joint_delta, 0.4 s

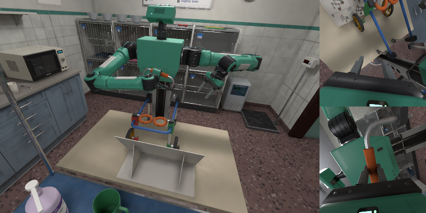R joints 71 14 -80 105 -19 89 22, 271 50 434, -100 6 -3, 2 -22 -97, 25. L joints 93 95 -84 134 -65 81 0, 356 346 375, 0 -41 -91, -64 -70 32, 55. Torso joints 758. Base. Camera 1204 250 761, -84 -17 -52, -23 97 5

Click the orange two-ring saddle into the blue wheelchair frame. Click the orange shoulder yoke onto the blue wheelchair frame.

R425435493474449509388475 L500499500500500500502500 B500500500
